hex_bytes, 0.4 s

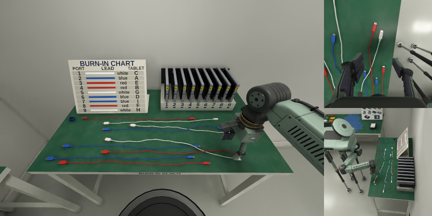R 273 453 261, 0 100 0, 3 0 -100, 71. Base. Head 0 43. Camera 1353, 0 69 73, 100 0 0

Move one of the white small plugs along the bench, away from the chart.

A0D85FA027FE809A87C17800800800800800
